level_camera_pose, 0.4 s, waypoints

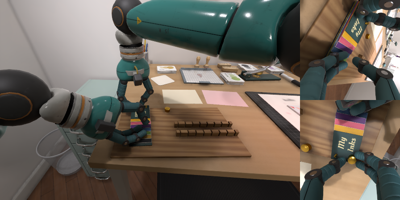R -45 241 327, 0 100 0, -95 0 -30, 18, tips 0 -17 145, 12 17 146, -12 19 147. L -22 243 230, 65 64 40, 49 -76 43, 8, tips 0 13 145, 12 -12 147, -12 -12 147. Base. Head -1 35. Camera 286, 0 57 82, 100 0 0
R489560332500600500405500470018t500500500i500500500m500500500 L494561307565564540549424543008t500500500i500500500m500500500 B500500500 E500500

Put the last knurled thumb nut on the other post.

R489558332500600500405500469023t500496500i500502500m500501500 L495561307566564539549424543010i500494501m500499500 B499500500
